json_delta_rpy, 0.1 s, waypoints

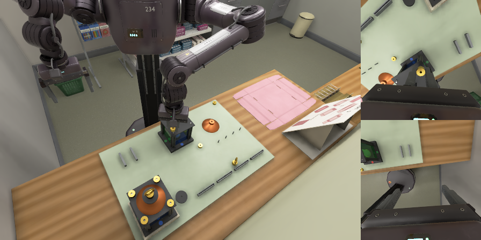R 403 -251 342, 0 0 -100, 41 -91 0, 110. L 464 100 183, -1 0 -100, -21 -98 0, 22. Base. Camera 923 44 818, -61 11 -78, 11 99 6

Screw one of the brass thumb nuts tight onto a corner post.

{"right": {"position": {"x": 0.2, "y": 2.0, "z": 0.0}, "rotation": {"roll": -0.1, "pitch": 0.4, "yaw": -0.1}}, "left": {"position": {"x": 0.2, "y": 2.0, "z": -6.0}, "rotation": {"roll": 0.1, "pitch": -0.3, "yaw": -0.6}, "grip": 0.15}, "base": {"forward": 0.0, "left": 0.1, "turn_left": 0.0}}
